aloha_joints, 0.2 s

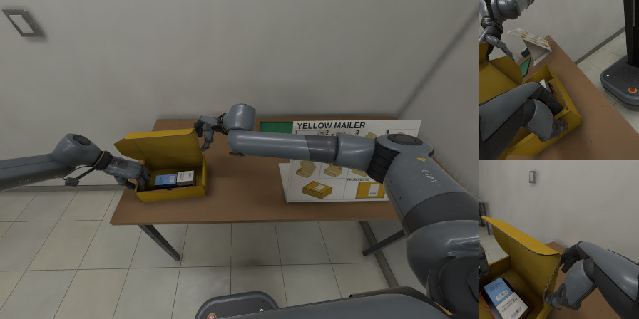R joints 63 44 -72 101 40 -38 76, 625 71 929, 1 46 -89, 94 30 16, 52, tips 17 12 123, 27 81 125, 6 80 124, -16 80 121. L joints 71 74 -109 74 -23 56 67, 531 309 810, -1 0 -100, 0 100 0, 3, tips 18 -35 123, 24 -54 124, 6 -55 124, -13 -56 120. Torso joints 624. Base. Head -7 49. Camera 128 -9 1376, 66 -8 -75, -12 -99 0
[1.242, 1.298, -1.908, 1.293, -0.408, 0.981, 1.172, 0.04, 0.018, -0.035, 0.123, 0.024, -0.054, 0.124, 0.006, -0.055, 0.124, -0.013, -0.056, 0.120, 1.094, 0.763, -1.263, 1.759, 0.698, -0.655, 1.331, 0.54, 0.017, 0.012, 0.123, 0.027, 0.081, 0.125, 0.006, 0.080, 0.124, -0.016, 0.080, 0.121, 0.624, 0.000, 0.000, 0.000, -0.120, 0.849]

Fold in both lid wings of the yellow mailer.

[1.239, 1.295, -1.908, 1.292, -0.407, 0.976, 1.170, 0.00, 0.023, -0.067, 0.107, 0.023, -0.037, 0.116, 0.006, -0.044, 0.118, -0.014, -0.053, 0.119, 1.148, 0.881, -1.341, 1.833, 0.798, -0.643, 1.173, 0.53, 0.017, 0.013, 0.123, 0.026, 0.080, 0.125, 0.006, 0.079, 0.124, -0.015, 0.079, 0.121, 0.626, 0.000, 0.000, 0.000, -0.120, 0.849]
